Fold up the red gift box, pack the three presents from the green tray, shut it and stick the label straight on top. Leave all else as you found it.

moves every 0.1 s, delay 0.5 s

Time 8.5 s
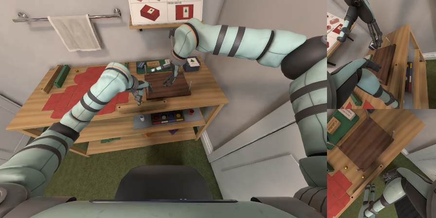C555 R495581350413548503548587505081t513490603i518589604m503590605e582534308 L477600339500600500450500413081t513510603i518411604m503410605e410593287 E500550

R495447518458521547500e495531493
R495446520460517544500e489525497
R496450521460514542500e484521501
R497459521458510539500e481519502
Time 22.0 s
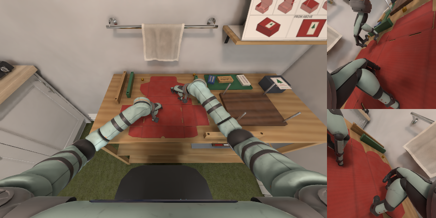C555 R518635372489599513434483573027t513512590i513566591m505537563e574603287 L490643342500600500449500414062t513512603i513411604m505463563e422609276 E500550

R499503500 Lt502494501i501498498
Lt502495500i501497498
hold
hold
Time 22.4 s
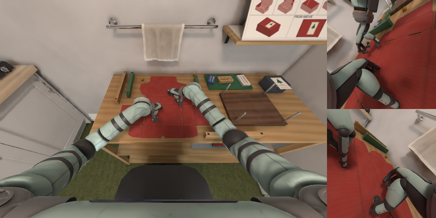C555 R513641372489599513434483573027t513512590i513566591m505537563e570604287 L490643342500600500449500414062t513511603i513411604m505463563e422609276 E500550

Lt503496501i500497498
Lt502496501
R501499500
Lt501496501
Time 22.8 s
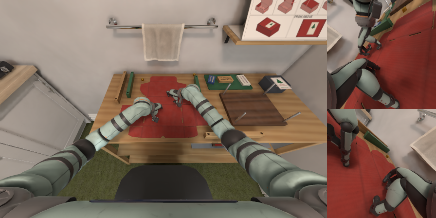C555 R512643372489599513434483573027t513512590i513566591m505537563e569604287 L490643342500600500449500414061t513510603i513410603m505463563e422609276 E500550

R501499500
Li501497498
Li501497498
Li501497498
Li501497498
R501498499 Li501496498
R513487499
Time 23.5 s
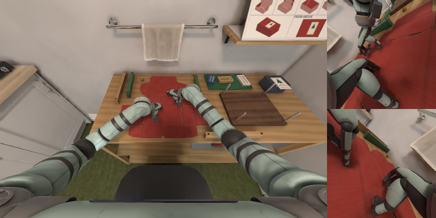C555 R512643372489599513434483573027t513512590i513566591m505537563e569604287 L490643342500600500449499414061t513510602i513410603m505463563e422609276 E500550

R528474498
R535470497499499499500 Li500496498
R537472497e523494498 Lt500496501
R537484498
R537501498499499500500
R538515498498499499500
R538524499499499499500 Li501496498
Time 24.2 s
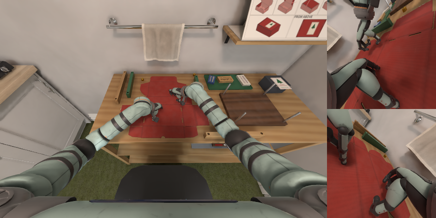C555 R518637372489599513434483573027t513512590i513566591m505537563e574604286 L490643342500600499449499414061t514510602i513410603m505463563e422609276 E500550

R525527500498499498500 Li501496498
R508524500497500497500 Li501496498
R499518500498500497500 Li501496498
R497512500498500498500 Li501496498
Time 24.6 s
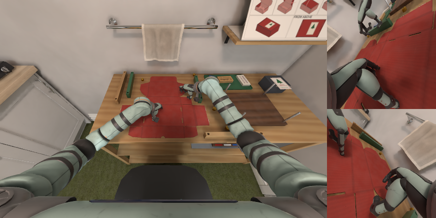C555 R537632371490599511432485572027t513512590i513566591m505537563e586602283 L490643342500600499449499414061t513510603i513410603m505463563e422609277 E500550

R496507500
R496503499
R495503499
R493503500 Lt501496500
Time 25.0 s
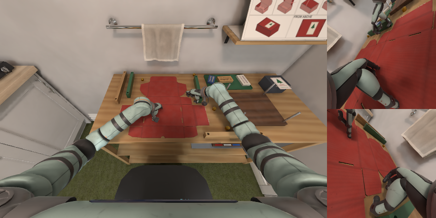C555 R545643371492599508432489572027t513512590i513566591m505537563e586603282 L490643342500600499449499414061t513510603i513409603m505463563e421609276 E500550

R492502500
R491501500502500502500t503500500 Li501497498
R492499499504500504500 Li501497498
R494497498505500505500t506501500 Li501497498
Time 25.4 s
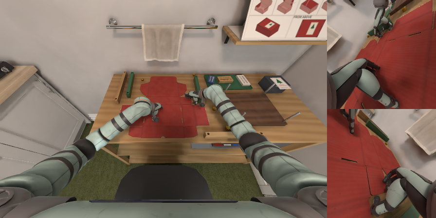C555 R544646371494600507431491572027t512512590i513566591m505537563e585603283 L490643343500600500449499414061t513510603i513409603m505463563e422609277 E500550

R495494498504500505500t508501500 Lt502496501i501497498
R495491499 Li501497498
R494489499501501501500t509502500 Li501497498
R494486499 Lt503496501i502498498
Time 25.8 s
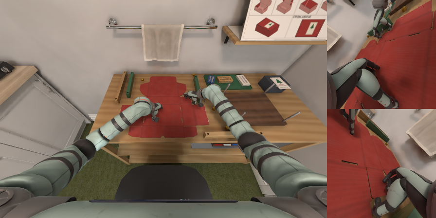C555 R542646371493599508431489572027t509511590i513566591m505537563e583604283 L490643343499600499449499414061t512510602i513409603m505463563e421609277 E500550

R494483499t503502499
R493482499t497500500
R491482499t496499500
R489482500t496499500 Li501499499
